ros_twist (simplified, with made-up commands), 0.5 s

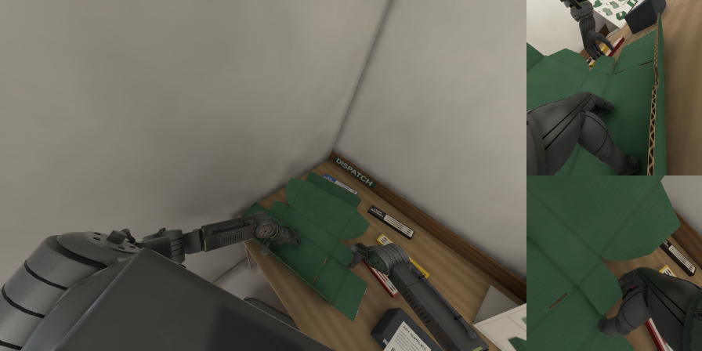R 427 -197 44, -33 20 -92, 93 -11 -35, 46, tips 12 10 105, 18 69 105, 4 69 105, -10 69 102, -23 71 92. L 394 45 13, -1 -4 -100, -45 89 -3, 81, tips 13 8 102, 18 -89 104, 4 -90 105, -11 -90 102, -24 -88 86. Base. Head 24 49. Camera 123 30 758, 59 26 -76, 40 -92 0

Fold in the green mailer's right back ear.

right_twist: {linear: {x: -0.014, y: 0.100, z: 0.054}, angular: {x: 0.07, y: -0.23, z: -0.16}}
right_gripper: {position: 0.046}
right_thumb: {thumb_x: 0.000, thumb_y: 0.000, thumb_z: 0.000}
right_index: {index_x: -0.001, index_y: -0.001, index_z: 0.002}
right_middle: {middle_x: 0.000, middle_y: 0.000, middle_z: 0.000}
right_ring: {ring_x: 0.000, ring_y: 0.000, ring_z: 0.000}
right_little: {little_x: 0.000, little_y: 0.000, little_z: 0.000}
left_twist: {linear: {x: -0.001, y: 0.000, z: 0.000}, angular: {x: 0.00, y: 0.00, z: 0.00}}
left_gripper: {position: 0.069}
left_thumb: {thumb_x: 0.000, thumb_y: 0.000, thumb_z: 0.000}
left_index: {index_x: 0.000, index_y: 0.000, index_z: 0.000}
left_middle: {middle_x: -0.002, middle_y: 0.002, middle_z: 0.000}
left_ring: {ring_x: 0.000, ring_y: 0.000, ring_z: 0.000}
left_little: {little_x: 0.000, little_y: 0.000, little_z: 0.000}
cmd_vel: {linear: {x: 0.000, y: 0.000}, angular: {z: 0.000}}
head: {pan: 0.00, tilt: 0.00}
